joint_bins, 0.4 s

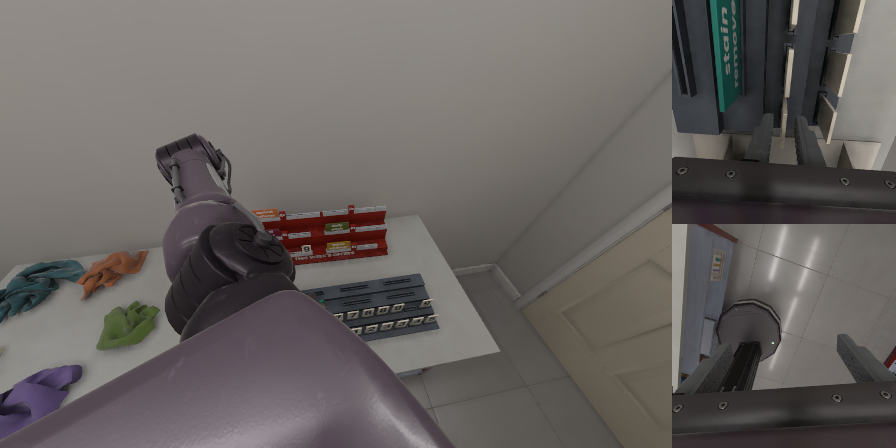R joints -20 125 24 121 -71 28 140, 399 -320 444, 0 0 -100, 0 -100 0, 110. L joints 46 91 -127 118 -10 -27 -110, 114 380 75, 0 0 -100, -41 -91 0, 22. Torso joints 928. Base. Head 57 46. Camera 97 68 840, 37 58 -73, 84 -55 0

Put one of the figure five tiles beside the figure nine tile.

128 128 128 128 128 128 128 255 128 129 128 128 128 128 128 0 128 128 128 128 128 128
